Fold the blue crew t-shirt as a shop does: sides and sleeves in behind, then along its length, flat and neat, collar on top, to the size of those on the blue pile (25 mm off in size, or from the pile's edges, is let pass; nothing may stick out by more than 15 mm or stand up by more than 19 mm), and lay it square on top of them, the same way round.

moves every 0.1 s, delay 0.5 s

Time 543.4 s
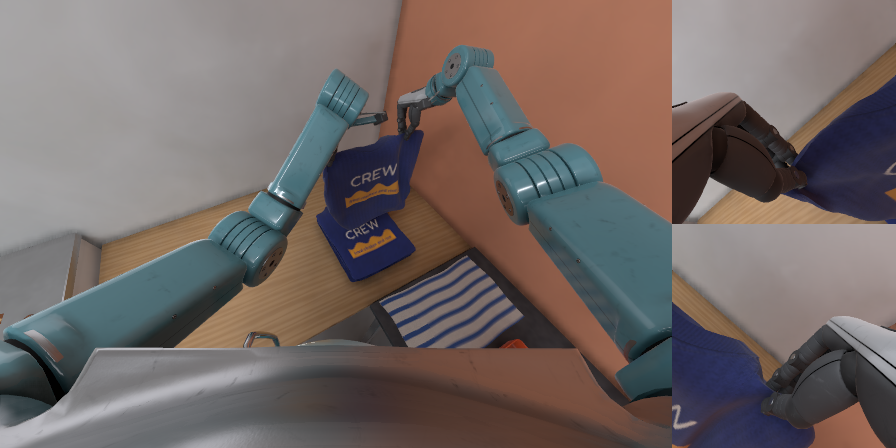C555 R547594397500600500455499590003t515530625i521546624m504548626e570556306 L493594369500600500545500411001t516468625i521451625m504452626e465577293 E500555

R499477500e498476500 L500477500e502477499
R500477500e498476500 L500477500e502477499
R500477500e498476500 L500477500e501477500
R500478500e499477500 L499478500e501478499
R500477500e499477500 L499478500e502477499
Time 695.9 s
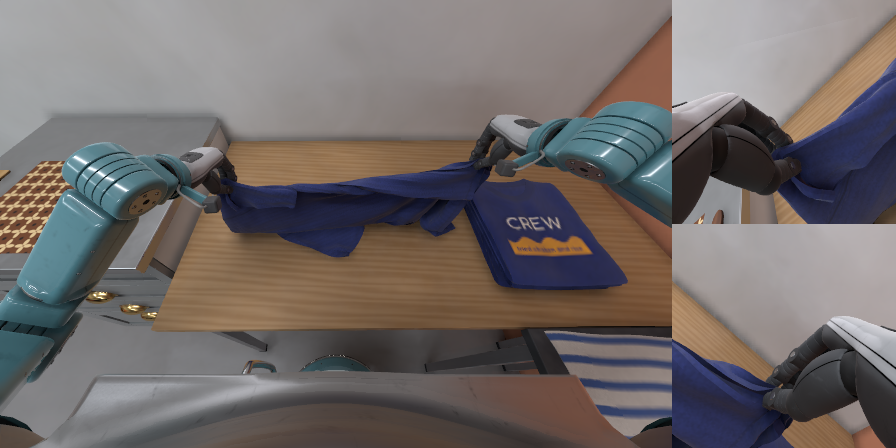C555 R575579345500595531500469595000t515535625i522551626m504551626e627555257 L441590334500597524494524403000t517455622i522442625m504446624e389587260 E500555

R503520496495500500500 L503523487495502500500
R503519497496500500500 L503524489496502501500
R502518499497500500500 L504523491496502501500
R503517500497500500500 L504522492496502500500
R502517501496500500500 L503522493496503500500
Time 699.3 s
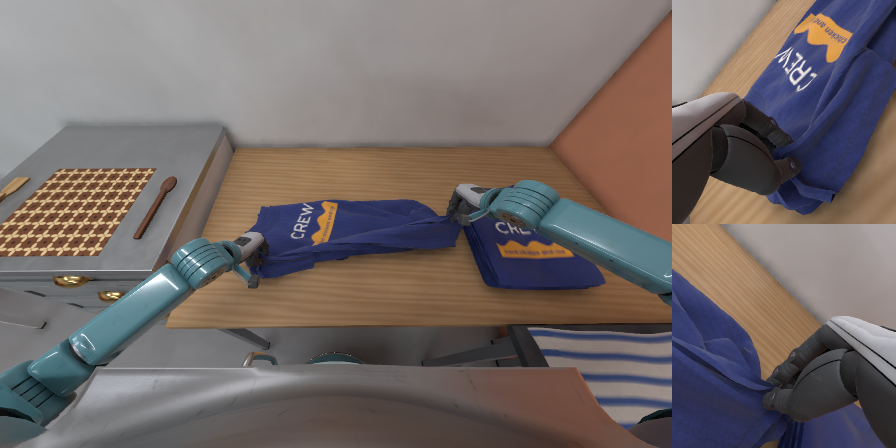C555 R579625345500600509501491600000t515535625i522550626m505550626e622567258 L447642319500600500482500402000t517455622i522442625m504446624e392595242 E500555

Re493489499 Le507484497
Re492489499 Le507484497
R500499500e492488500 Le507483498
R500499500e492488500 Le507483498
Re493490500 L500499500e507485499
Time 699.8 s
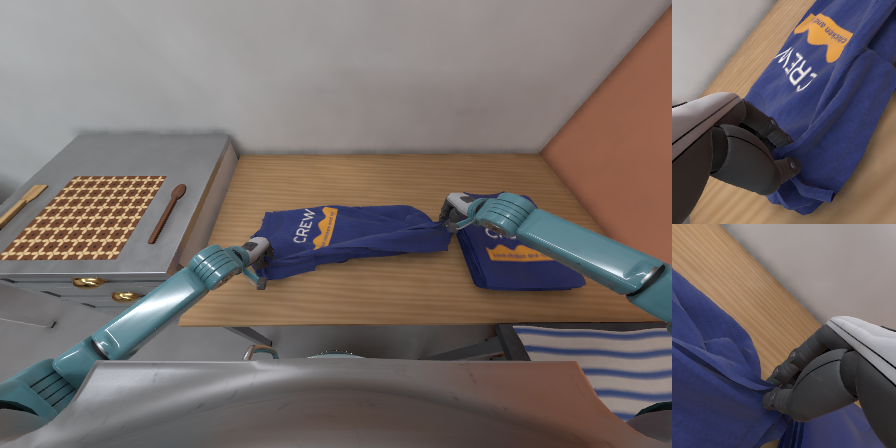C555 R579636348500600509501491600000t515535625i522550626m505550626e619572260 L447653322500600500482500402000t517455622i522442625m504446624e396597243 E500555

Re494492500 Le506489499
Re495494500 Le504491499
R500499500
Re498496500 L500499500e502495500
Le502496500
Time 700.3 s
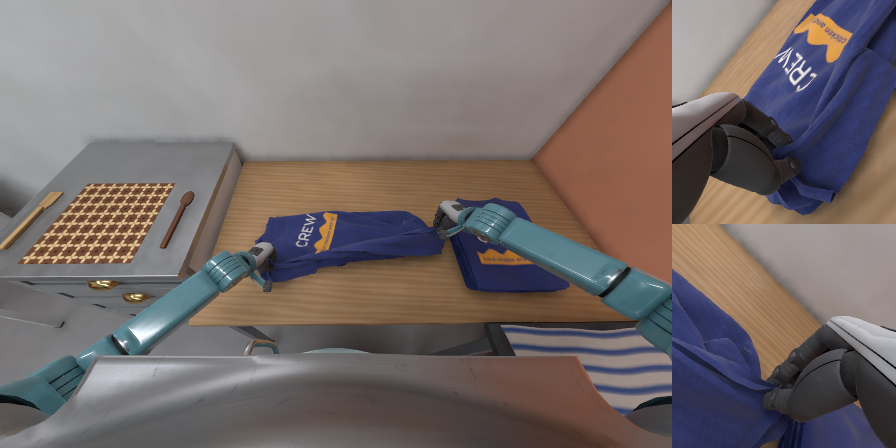C555 R579647350500600509501491600000t515535625i522550626m505550626e615577262 L447664324500600500482500402000t517455622i522442625m504446624e399600244 E500555

hold
hold
hold
hold
hold
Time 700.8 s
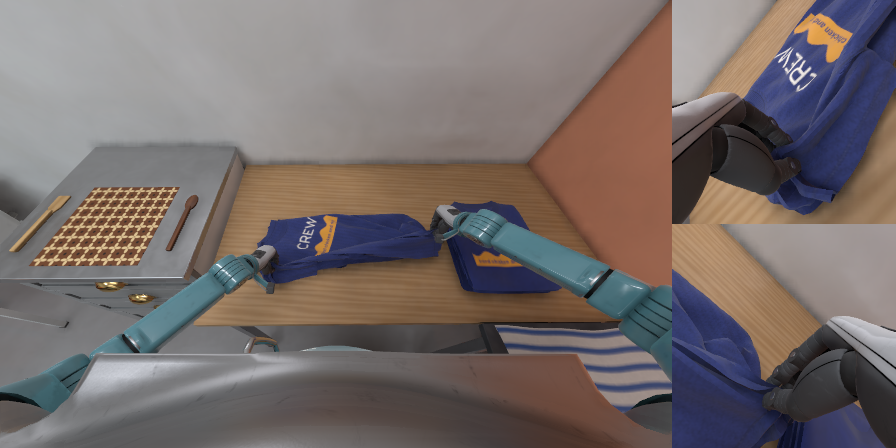C555 R579652351500600509501491600000t515535625i522550626m505550626e613579263 L447669325500600500482500402000t517455622i522442625m504446624e401601244 E500555

R500499498 L500498495
R500500496 L501495491
R500500495 L501494488
R500500495 L501494487
R500500494 L502494485
R500501493 L502493485
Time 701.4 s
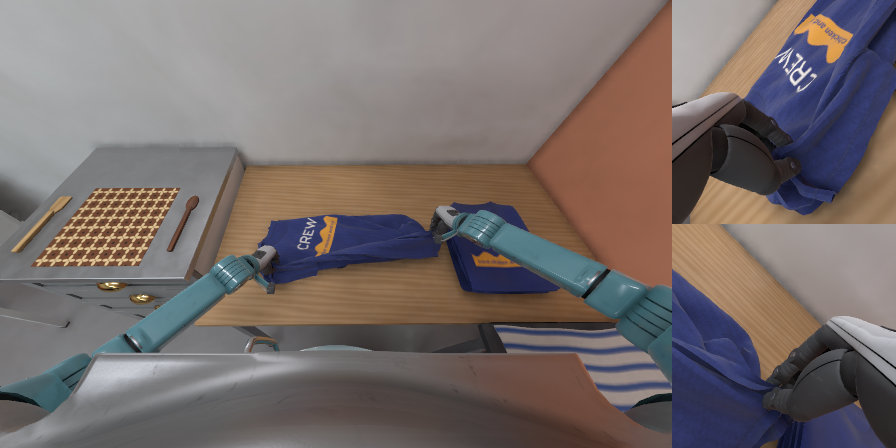C555 R579652351500600509501491600000t515535625i522550626m505550626e613580263 L447669325500600500482500402000t517455622i522442625m504446624e401601244 E500555

R500501492499500500500 L502494483
R500500492 L502496482
R499500492 L502499482
R499501492 L502501482499500500500
R500501492 L502504483498500500500
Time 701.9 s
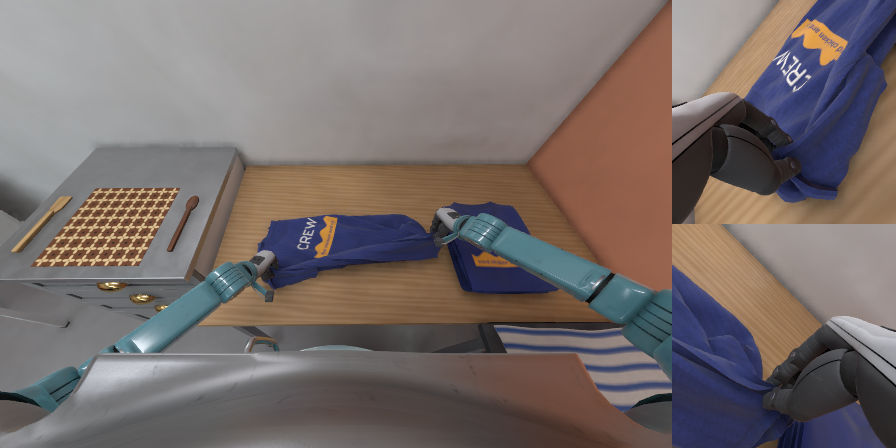C555 R579652348500600509501491600000t515535625i522550626m505550626e614580261 L448666318500600500482500402000t517455622i522442625m504446624e398601238 E500555

R500500492 L502506483498500500500
R500500492 L503507484498500500500
R500500492 L503508485498500500500
R500500493 L502508486498500500500
R500501494 L501507486
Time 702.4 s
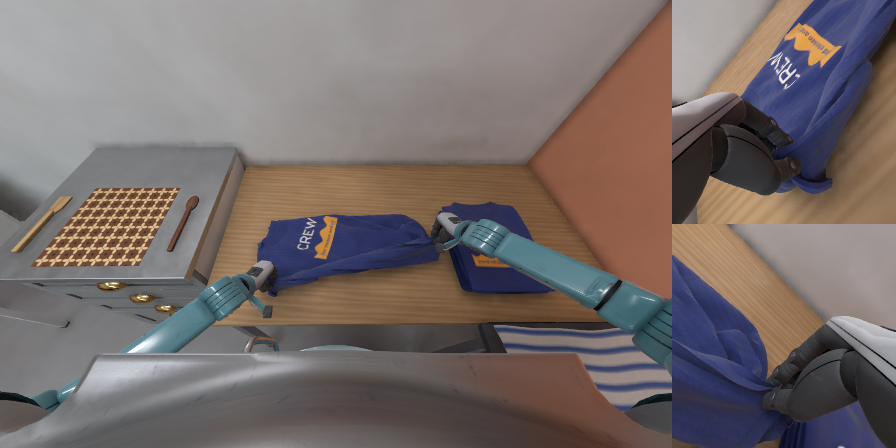C555 R579653344500600508501492600000t515535625i522550626m505550626e616579258 L449665309500600499482499402000t517455622i522442625m504446624e397600231 E500555

R499501495 L501506488499500500500
R499500496 L501506490499500500500
R500500498 L501504494
hold
L500500499
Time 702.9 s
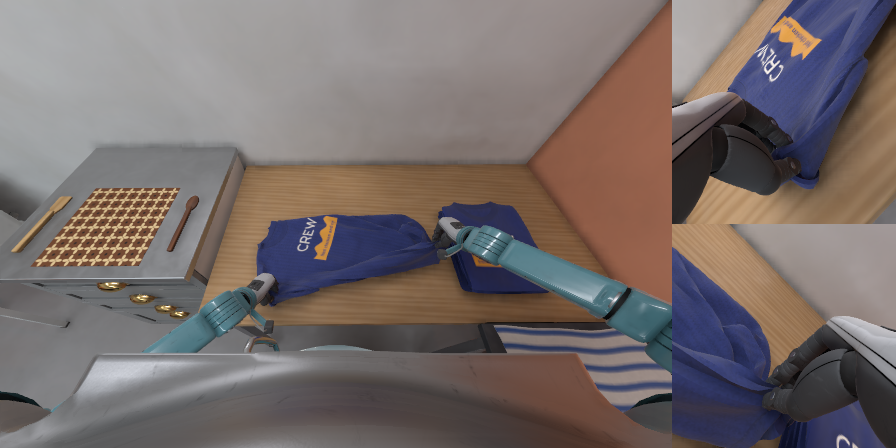C555 R579653340500600508501492600000t515535625i522550626m505550626e617579255 L450669300500600496482496402000t517455622i522442625m504446624e398600226 E500555

hold
hold
hold
Lt502474486i497523489m500510495
Lt500489494i498511495m500500498
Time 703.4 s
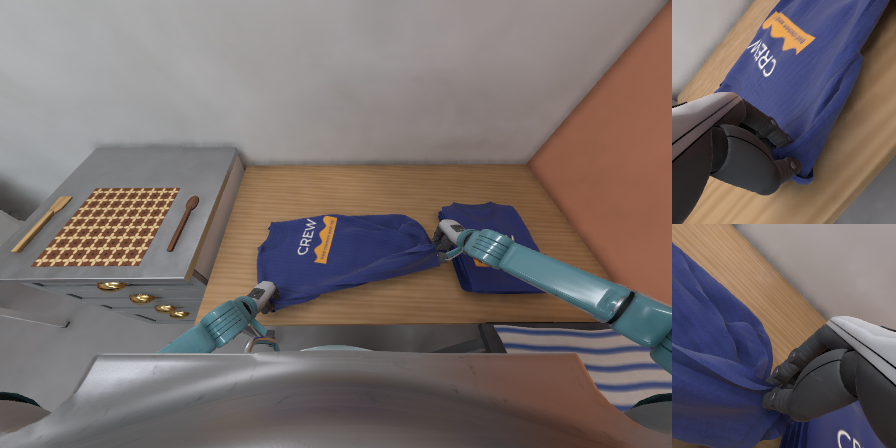C555 R579653338500600508501492600000t515535625i522550626m505550626e617579255 L451671297500600495482495402000t517455622i522442625m504446624e398600224 E500555

Lt498516502i498489500m500482501
Lt498534503i499476500m500475501
Lt498538503i499473500m500478501
Lt499523501i500483500m500484500
Li500495500m500492500
Lt500501500
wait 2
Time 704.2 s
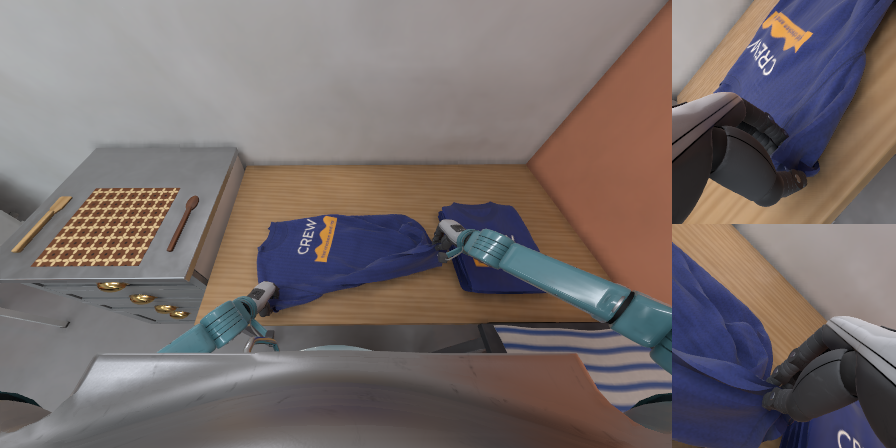C555 R579653339500600508501492600000t515535625i522550626m505550626e618579255 L451671297500600495482495402046t515483625i521421626m504423625e398600224 E500555

hold
hold
hold
hold
hold
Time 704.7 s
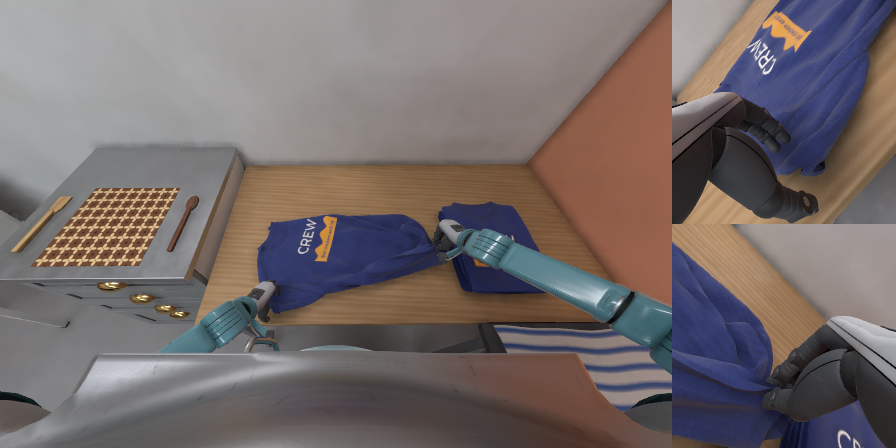C555 R579653339500600508501492600000t515535625i522550626m505550626e617579255 L451671297500600495482495402060t515491625i521416625m504416625e398600224 E500555

hold
hold
L500498500
L500496500
L500495500
L500495500
L500495500e496498503
L500496500
L500495501
L500495500
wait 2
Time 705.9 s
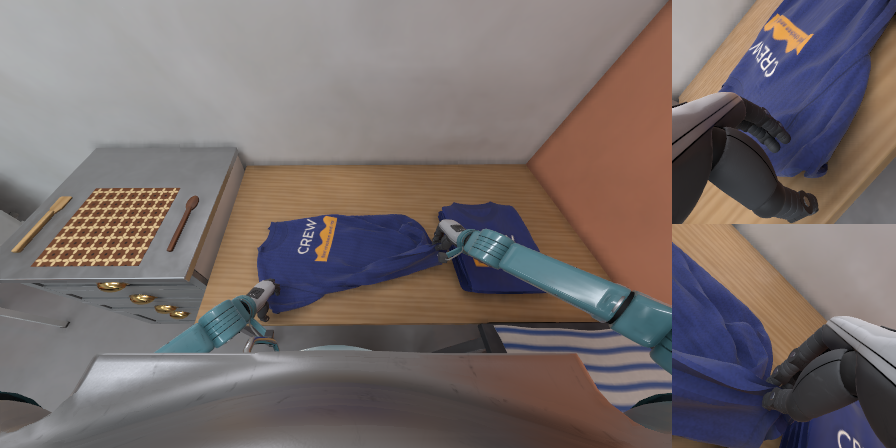C555 R579653339500600508501492600000t515535625i522550626m505550626e617579255 L451669297500600495482495402060t515491625i521416625m504416625e397599225 E500555

L499500501
L498495503
L495490505501500500500
L494487506502500500500
L493486507502500500500
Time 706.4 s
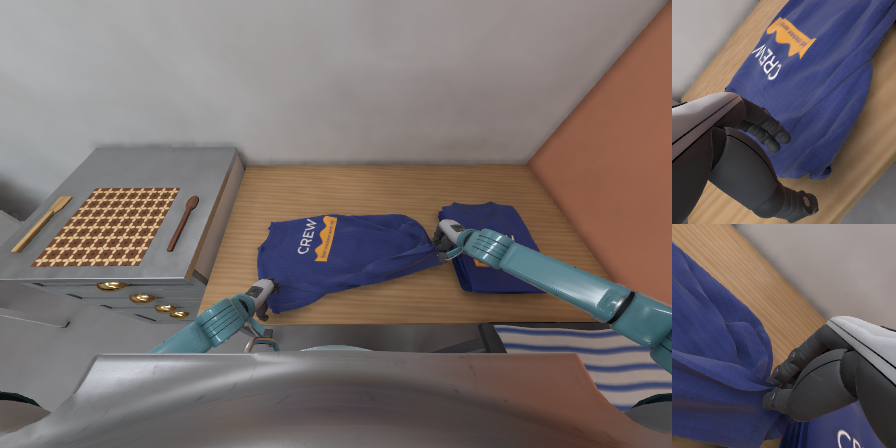C555 R579653339500600508501492600000t515535625i522550626m505550626e618579255 L451667297500600495482495402060t515491625i521416625m504416625e396598225 E500555

L492486510502500500500
L492487512503501500500
L492491515
L492495519
L492499523
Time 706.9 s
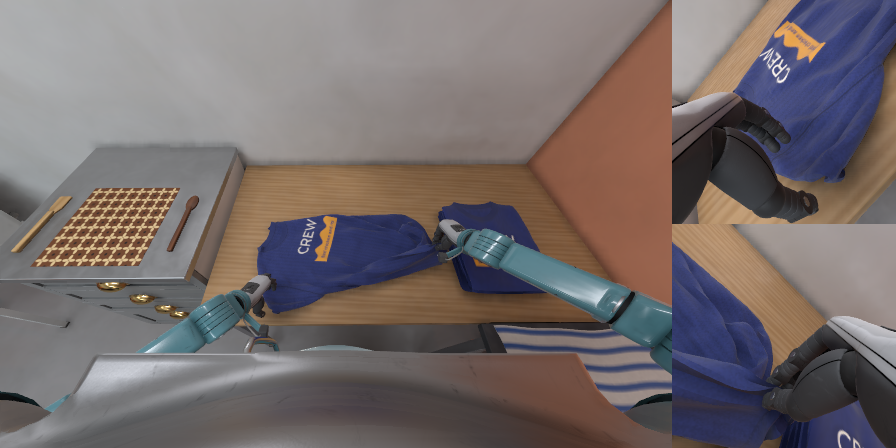C555 R579653339500600508501492600000t515535625i522550626m505550626e618579255 L448662299500600497482497402060t515491625i521416625m504416625e393597226 E500555

L492502525
L492503526
L492504527
L492504527500501500500
L492504526
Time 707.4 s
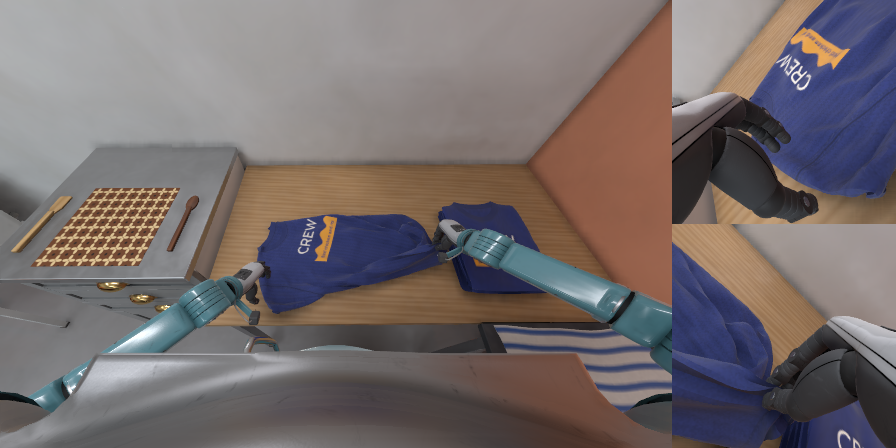C555 R579653339500600508501492600000t515535625i522550626m505550626e618579255 L444658308500600500482500402060t515491625i521416625m504416625e391595232 E500555

L492505524
L494507521
L495510517
L496512513
L498514508
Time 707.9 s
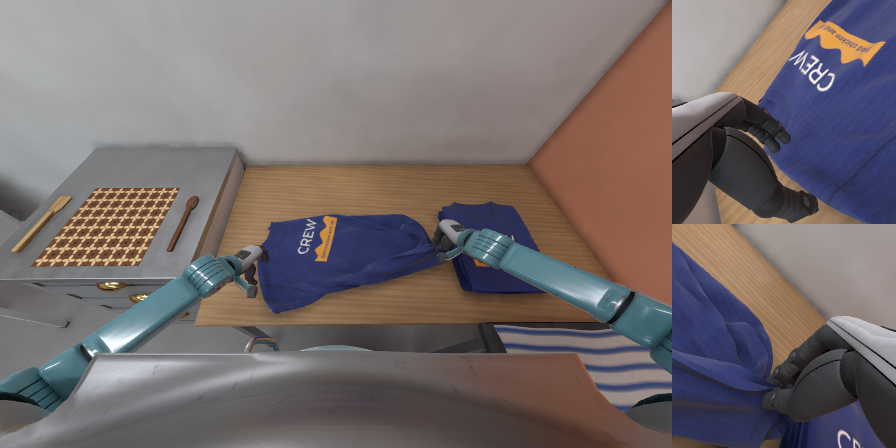C555 R579653339500600508501492600000t515535625i522550626m505550626e618579255 L440660322500600499481499402060t515491625i521416625m504416625e392596242 E500555

L499515506
L499516503
L499514502
L500509501
hold
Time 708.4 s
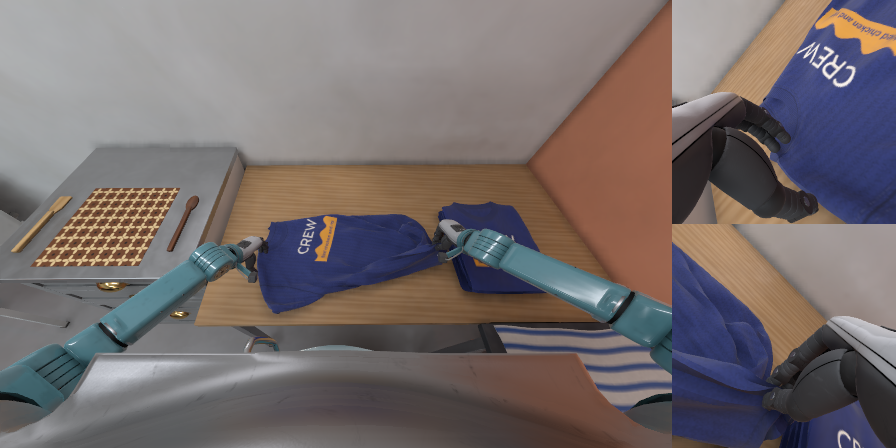C555 R579653339500600508501492600000t515535625i522550626m505550626e618579255 L437665331500600499481499402060t515491625i521416625m504416625e395597248 E500555

hold
hold
hold
L501502501
L502504501
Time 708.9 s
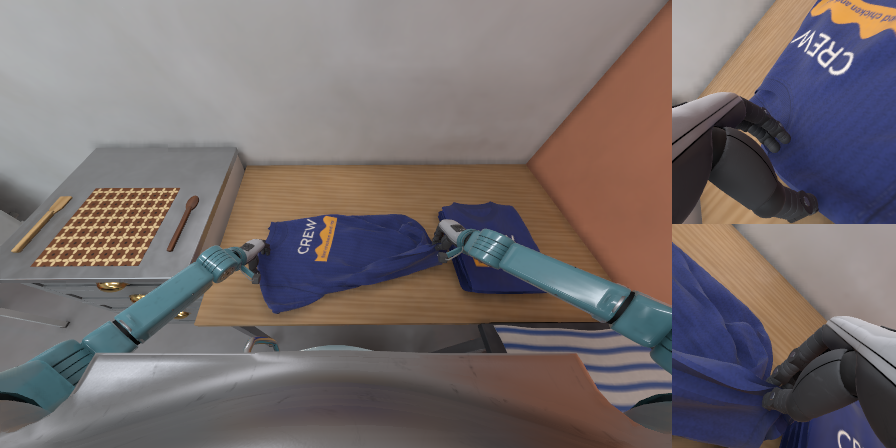C555 R579653339500600508501492600000t515535625i522550626m505550626e618579255 L437671332500600499481499402060t515491625i521416625m504416625e398599249 E500555

L503504500501501500500
L503504500
hold
L501501500
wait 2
L500500500
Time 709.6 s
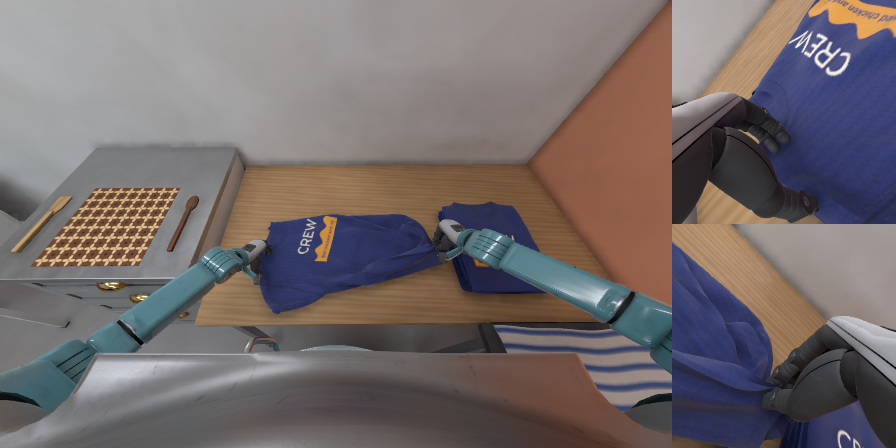C555 R579653339500600508501492600000t515535625i522550626m505550626e618579255 L438673332500600500480500402060t515491625i521416625m504416625e399599249 E500555

L500501500
L500502500
L500503500
L500503500
L500503500
L500503500
L500503500
L500500500
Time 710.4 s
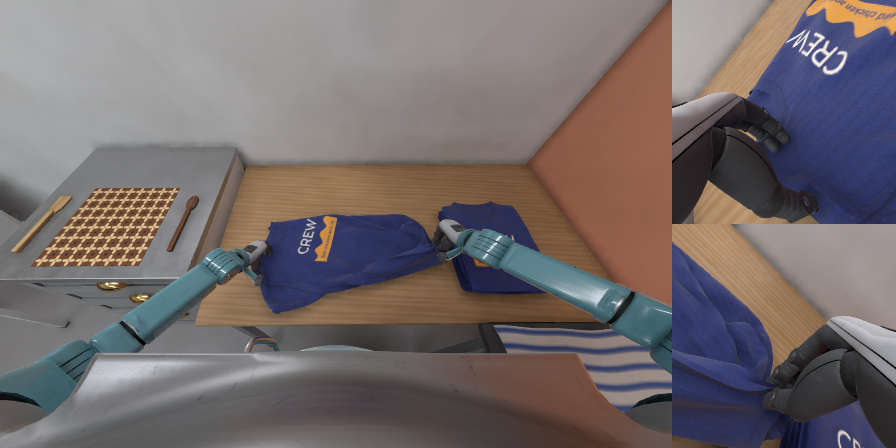C555 R579653339500600508501492600000t515535625i522550626m505550626e618579255 L438674332500600500480500402060t515491625i521416625m504416625e400600249 E500555

hold
hold
hold
hold
Lm501500500
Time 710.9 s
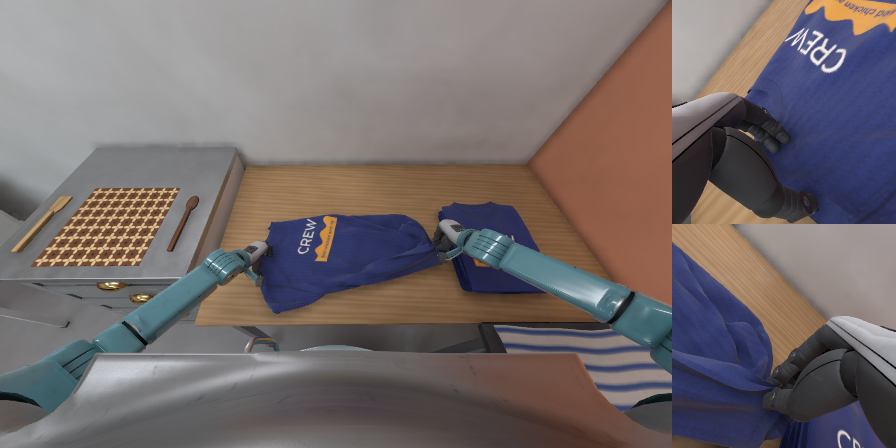C555 R579653339500600508501492600000t515535625i522550626m505550626e617579255 L439675332500600501480501402060t515491625i521416625m504416625e400600249 E500555

hold
L500501500i500499500
L500502500
L500503500
hold
L500503499
L500504499m499499501
Lt500499500
hold
Lt501499499
hold
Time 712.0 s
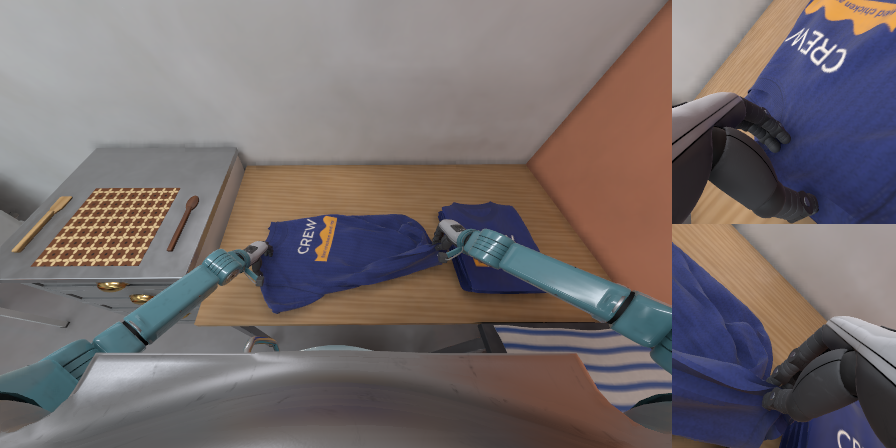C555 R579653339500600508501492600000t515535625i522550626m505550626e617579255 L439675332500600501480501402060t515491625i521416625m504416625e400600249 E500555

Lt501498500
Lm500498500
Lt500497500m500499500
Lt500494500i500505500m500505500
Lm500505500
L499503499t500495500
Lt500496500i500505500m500505500
Lt500496500i500505500
L500504499t500496500i500505500m500505500
Lt500496500i500505500m500504500
Li500505500m500504500
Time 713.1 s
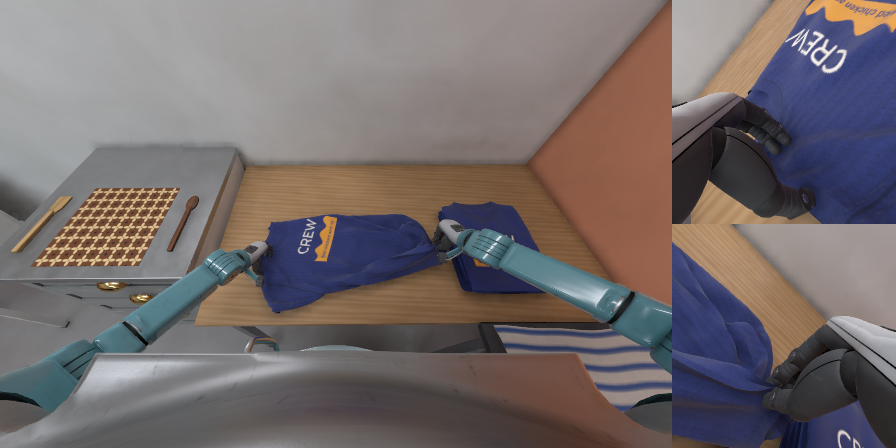C555 R579653339500600508501492600000t515535625i522550626m505550626e617579255 L439675333500600501480501402051t515486624i521419625m504420625e400600249 E500555

L499505498t500496500i500505500m500504500
Lt500496500i500505500m500504500
L499504498t500496500i500505500m500504500
Lt500496500i500506500m500504500
Lt500496500i500506500m500504500
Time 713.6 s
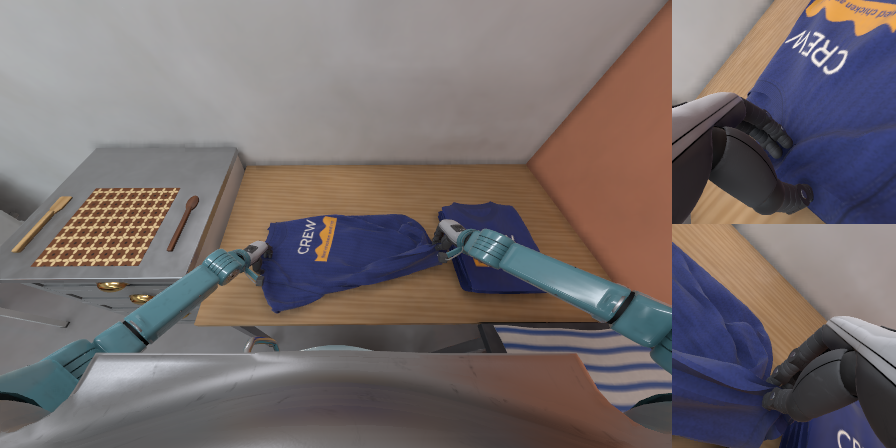C555 R579653339500600508501492600000t515535625i522550626m505550626e617579255 L439675333500600501480501402042t515482624i521424626m504426625e400600249 E500555

Lt500496500i500506500m500504500
Lt500496500i500506500m500504500
Lt500496500i500507499m500504500
Lt500495500i500507499m500504500
Lt500495500i500506500m500504500
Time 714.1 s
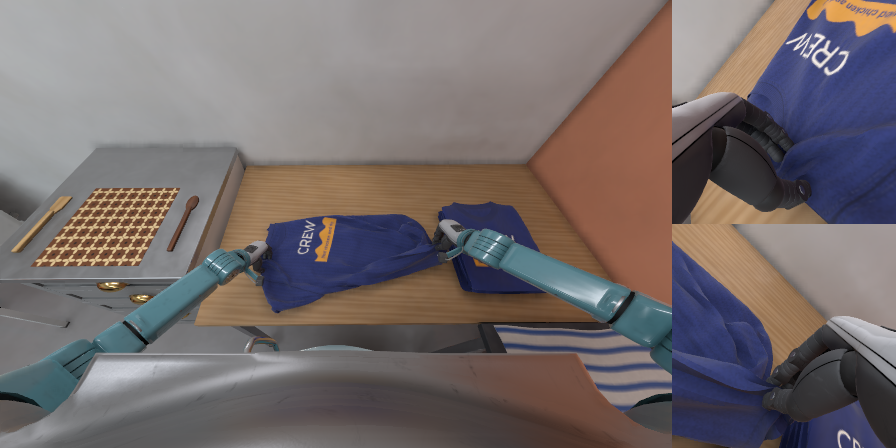C555 R579653339500600508501492600000t515535625i522550626m505550626e617579255 L439675333500600501480501402032t515477624i521429626m504431625e400600249 E500555

Lt500495500i500505500m500504500
Lt500495500i500505500m500504500
Lt500495500i500506500m500504501
Lt500495500i500506500m500504501
Lt500494500i500507500m500505500
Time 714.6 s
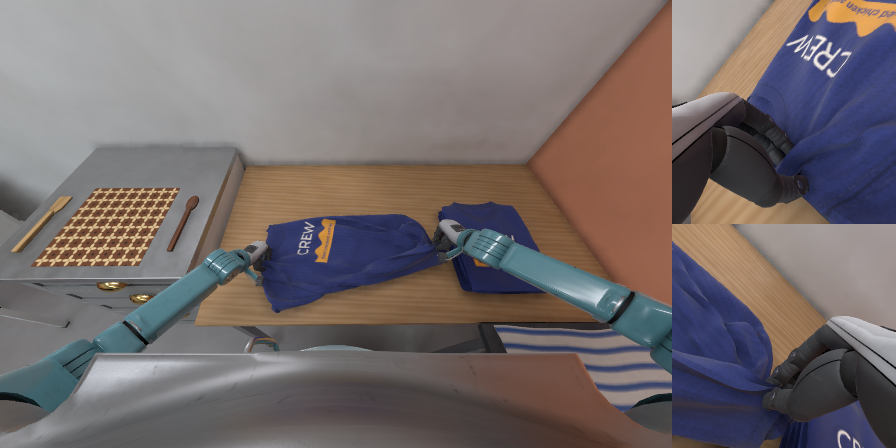C555 R579653339500600508501492600000t515535625i522550626m505550626e617579255 L439675333500600501480501402020t515472625i521437625m504437625e400600250 E500555

Lt500494499i500508499m500506499
Lt500493500i500503499m500506500
L499504497m500506500
Lt499498499m500506499
Lt500488496i499509497m500504498
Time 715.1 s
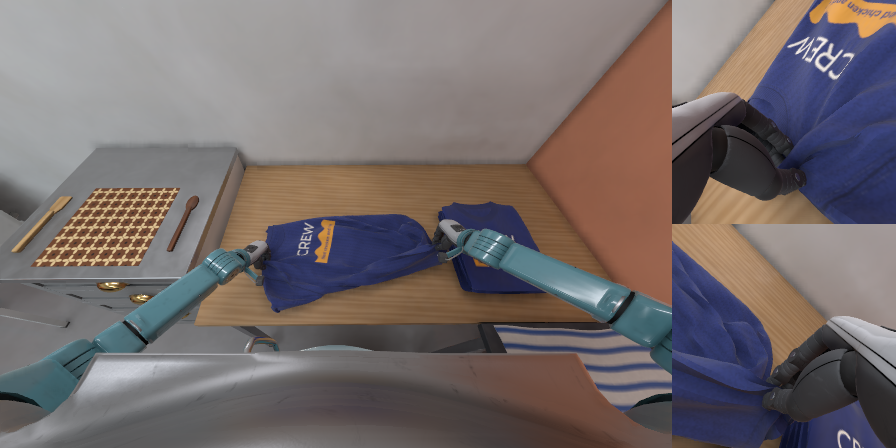C555 R579653339500600508501492600000t515535625i522550626m505550626e617579255 L439674333500600501480501402007t516466625i521443626m504443626e400600250 E500555

L499505498t502474489i498518493m501508495
Lt504462481i498525488m501512493
Lt505459479i499526487m501513493
Lt506460479
hold
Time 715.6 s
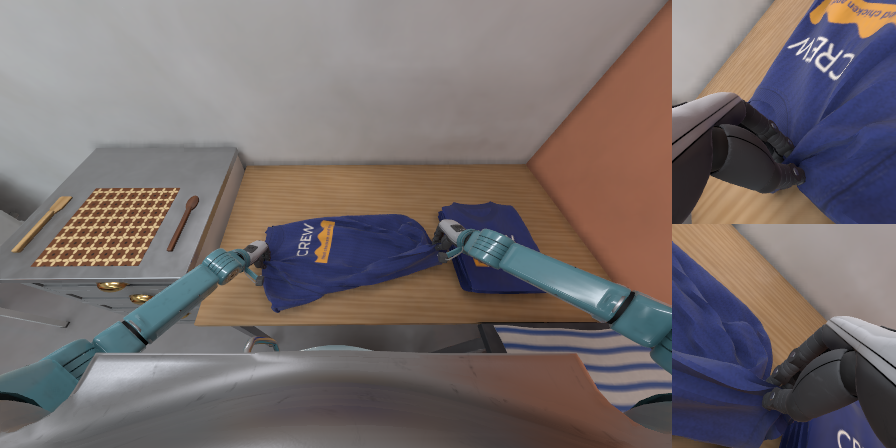C555 R579653339500600508501492600000t515535625i522550626m505550626e617579255 L439674333500600501480501402002t516464625i521445626m504449626e400600249 E500555

L500504498
hold
hold
hold
hold
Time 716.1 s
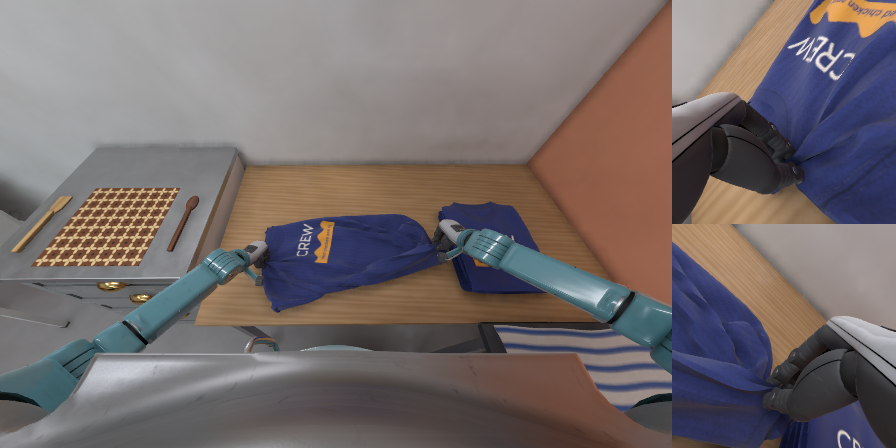C555 R579653339500600508501492600000t515535625i522550626m505550626e618579255 L438675333500600501480501402000t516463625i521447626m506448625e400600250 E500555

hold
hold
hold
hold
hold
L500505498
hold
L500504498
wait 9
L500505498
hold
hold
hold
hold
L500504498
R499497500 L499499498499499500500
R498494500501500500500 L497493498500499500500
R498491500 L496488500501498500500i498526486
R499491499501500500500 L496485501501498500500
R499490499501500500500 L496484500501498500500
R498490499501500500500 L495482501501498500500
R497489499501500500500 L495480501501497500500
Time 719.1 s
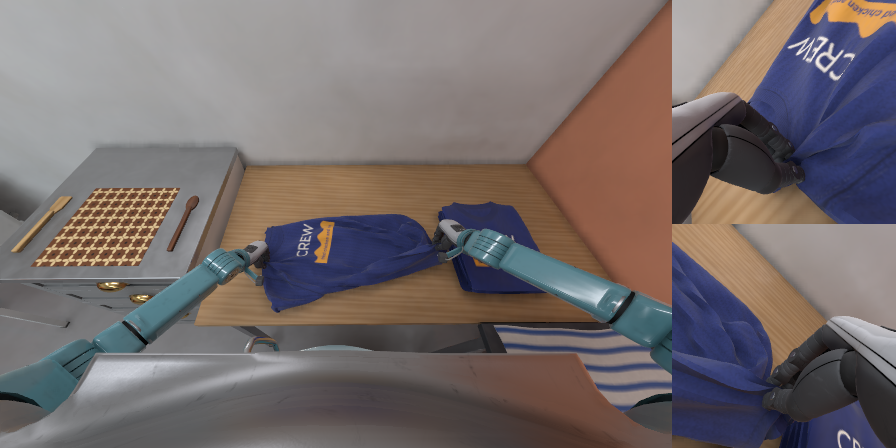C555 R578652338500600508501492600000t515535625i522550626m505550626e618578254 L438674332500600500481500402000t516463625i521447626m506448626e399600249 E500555

R497489499502500500500 L495479501501497500500
R497488499 L494479501501497500500
R498487499501500500500 L494479500501498500500
R497485499502500500500 L494477501502498500500
R496485499503500500500 L494476501503498500500
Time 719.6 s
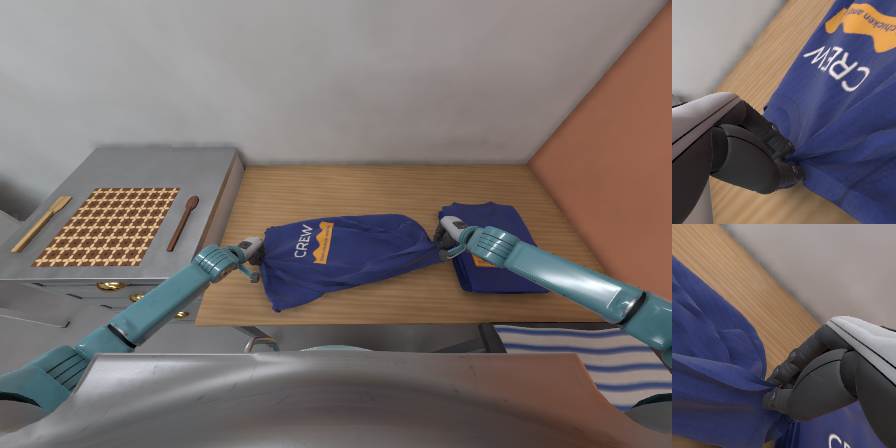C555 R577647338500599511501489599000t515535625i522550626m505550626e619577254 L436665333500600502484502401000t516463625i521447626m506448626e396598247 E500555

R496484498503500500500 L493476501503498500500
R496483498503500500500 L492476500504498500500
R496483498503499500500 L493476500504498500500
R496483498503500500500 L493476500505498500500t504460479
R496482498503500500500 L493476501505499499500
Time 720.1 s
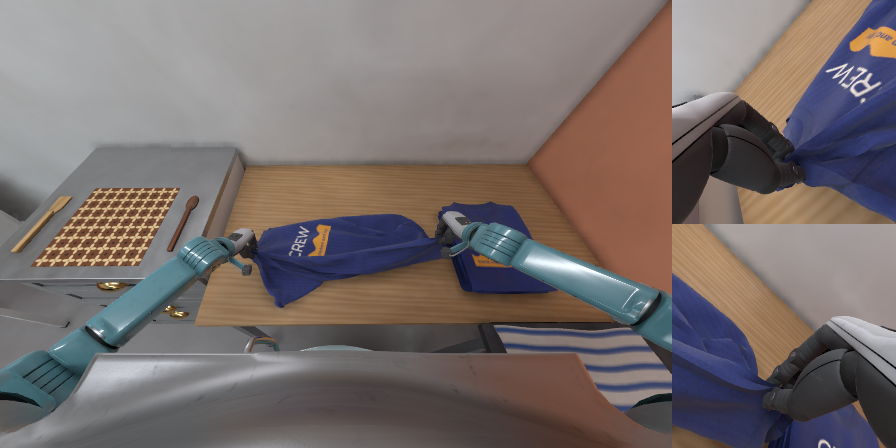C555 R576640338500599514501486599000t515535625i522550626m505550626e621575252 L433654333500600505489505401000t516463625i521447626m506448626e391595245 E500555

R496482497503500500500 L492476500504499499500
R495483498503500500500 L492476500504498500500
R495483498503500500500 L493476500505498500500
R496483498503500500500 L493477501505499500500e490489497
R496483498503500500500 L493477501504499500500
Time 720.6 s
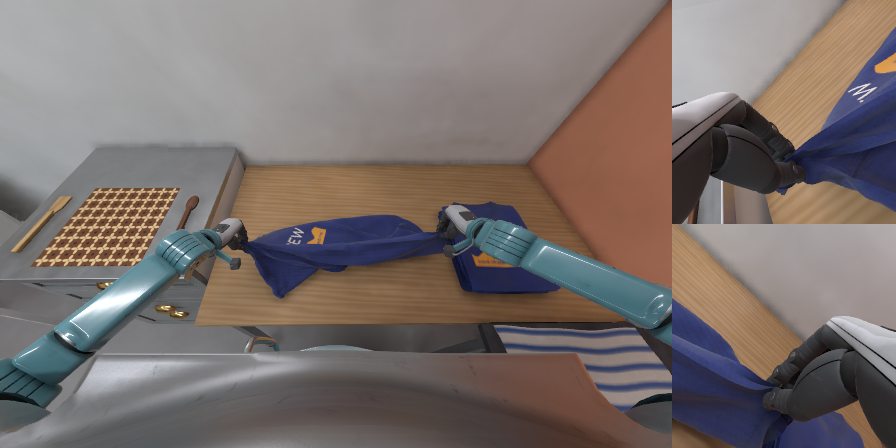C555 R574631337500598520501480598000t515535625i522551626m505550626e623572251 L429641333500599513492513401000t517462625i521447626m506449626e386591241 E500555

R496484498503500500500 L493478500504498500500
R496485498503500500500 L493479500504498499500
R496486498503500500500 L494480500504499499500
R496486499e503494502 L495481501504499500500
R497487499502500500500 L494482501503499500500
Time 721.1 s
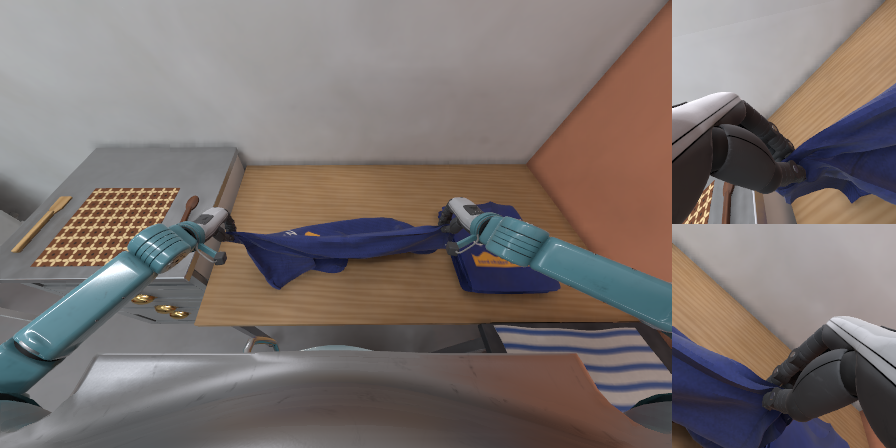C555 R571622336500597525501475597000t515535625i522551626m505550626e624570250 L425628334500598521495521402000t517463625i521447626m506449626e381586240 E500555

R497488499502500499500 L495483500503499500500
R497488498502500500500 L495484500503499500500
R497489498502500500500 L496485500503499500500
R497490499502499500500 L496487500502499500500
R498492499 L496489500502499500500
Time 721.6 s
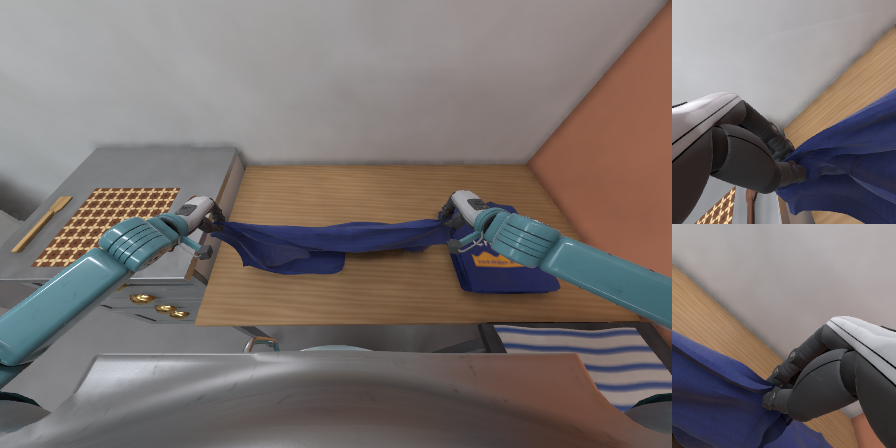C555 R569614335500595530501470595000t515535625i522551626m505550627e626567250 L422617335500596528498528404000t517463625i521447626m506449625e378582238 E500555

R499495499501500500500 L497493500
L499497500
hold
hold
hold
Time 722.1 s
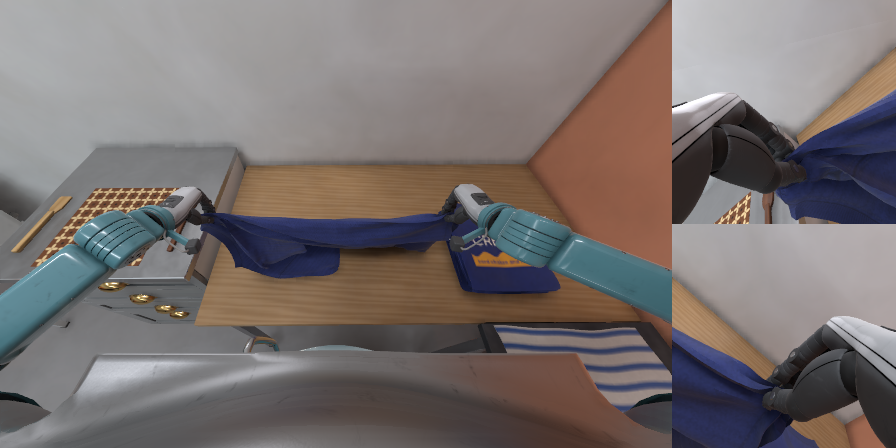C555 R568608335500594534500466594000t515535625i522551626m505551627e626566250 L420609335500594533499533406000t517463625i521447626m506449625e376579237 E500555

R500499500 L500499500
R500496500e499498499 L500496500e500497500
R500491500e498496498 L500491500e502495499
R500487500e498493497 L500487500e504492498
R500483500e497489496 L500484500e504488497
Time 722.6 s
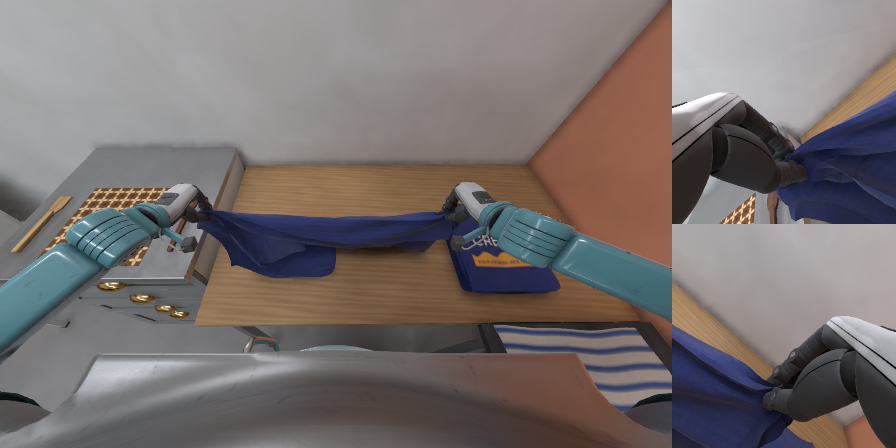C555 R567607335500594534500466594000t515535625i522551626m505551627e626566250 L419608335500594533500533406000t518462625i521447626m506449625e375579237 E500555

R500479500e497485496 L500479500e504484497
R500475500e498483496 L500475500e503482498
R500473500e498482497 L500473499e502481499
R500473500e498482498 L500474500e502481499
R500475500e498481498 L500475500e502480499
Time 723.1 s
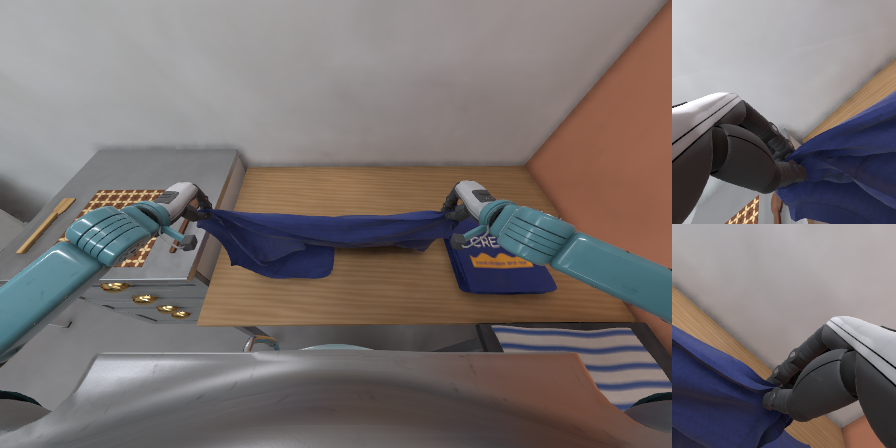C555 R567607335500594534501466594000t515535625i522551626m505551627e625568250 L419608336500594534500534406000t518462625i521447626m506449625e377580237 E500555

R500478499e498481498 L500477500e502480499
R501478500e498482498 L500478500e502481499
R500478500e498483498 L499479500e502481499
R500480500e498482498 L499479500e502481499
R500479500e498482498 L500479500e502481499
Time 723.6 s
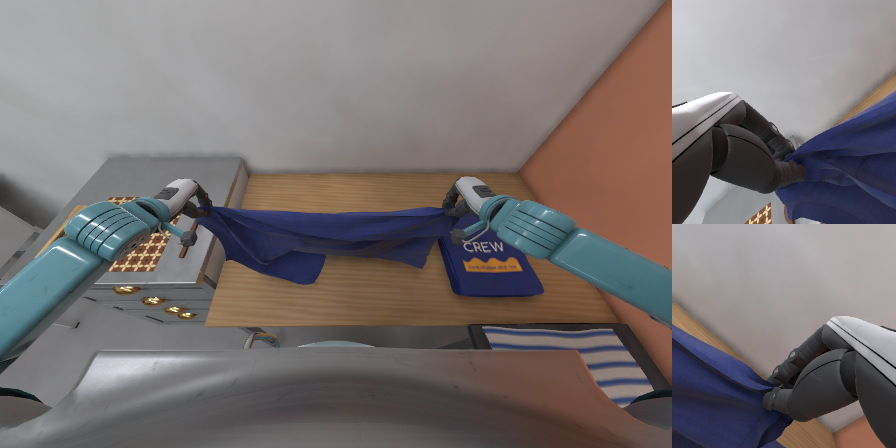C555 R567605337500594534500466594000t515535625i522551626m505551627e624571250 L419606337500594533500533406000t518463625i521447626m506449625e378582238 E500555

R500479500e498482498 L501480500e502481499
R500478500e498481498 L500478500e502481499
R501478500e499481498 L500477500e502480499
R501479500e498482498 L500479500e501480499
R500479500e498482499 L500479500e501481499
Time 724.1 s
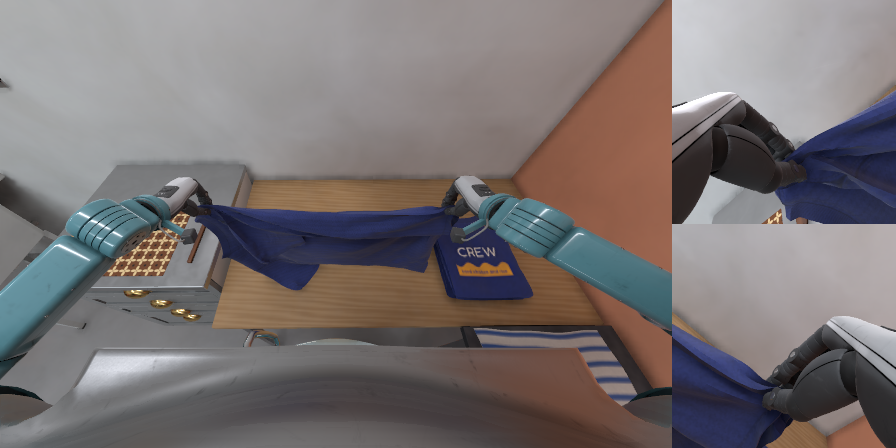C555 R567605338500594534500466594000t515535625i522551626m505551627e623573250 L419606338500594533500533406000t518462625i521447626m506449625e379583239 E500555

R500479500e498482499 L500479500e502481499
R500477500e498482499 L500477500e502480499
R500477500e498482499 L500477500e502480499
R500478500e498482499 L500478500e502481499
R500480500e498482498 L500480500e502481499
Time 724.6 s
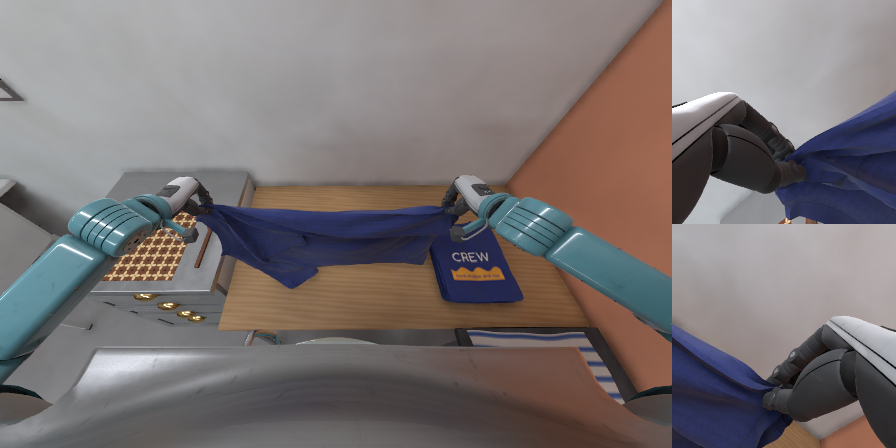C555 R568605338500594534500466594000t515535625i522551626m505551627e622574249 L419606338500594533500533406000t518462625i521447626m506449625e380585239 E500555

R500479500e498482498 L500479500e502480499
R500477500e498482498 L500477500e502480499
R500478500e497483498 L499477500e502480499
R500478499e497484498 L500478500e502481499
R500479500e497485498 L500480500e503482499
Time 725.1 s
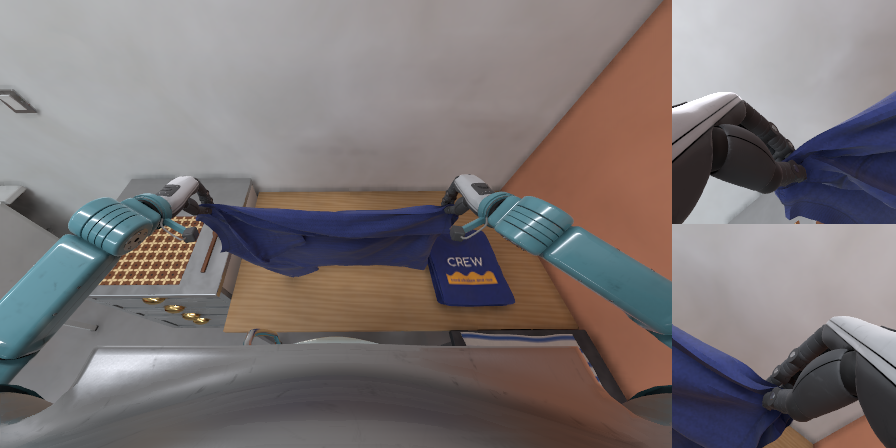C555 R568605338500594534500466594000t515535625i522551626m505551627e621576249 L419607339500594533500533406000t518462625i521447626m506449625e381586239 E500555

R500483500e496486497 L500483500e504484497
R500488500e495489496 L500487500e504486496
R500492500e495496496 L500492500e504492498
Re497501498 Le503499499
hold
